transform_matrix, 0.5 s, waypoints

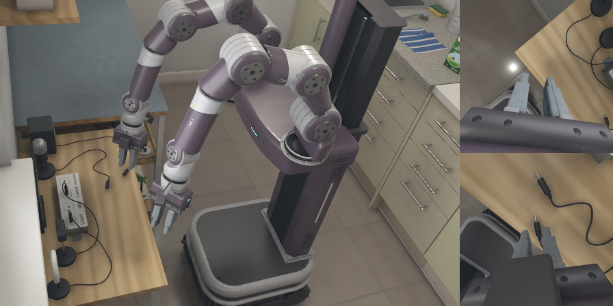R 470 -108 659, 14 17 -98, 78 -63 0, 22. L 448 232 772, 22 19 -96, 66 -76 0, 27. Base. Camera 694 983 1806, -34 -64 -69, -93 33 15
right matrix: 0.613 0.778 0.137 0.470 0.759 -0.628 0.175 -0.108 0.222 -0.003 -0.975 0.659; gripper: 0.022
left matrix: 0.722 0.656 0.219 0.448 0.627 -0.755 0.191 0.232 0.291 0.000 -0.957 0.772; gripper: 0.027
base: 0.000 0.000 0.000

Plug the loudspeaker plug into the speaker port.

right matrix: 0.613 0.778 0.137 0.470 0.759 -0.628 0.175 -0.111 0.222 -0.003 -0.975 0.628
left matrix: 0.723 0.656 0.219 0.447 0.627 -0.755 0.192 0.232 0.291 -0.002 -0.957 0.772
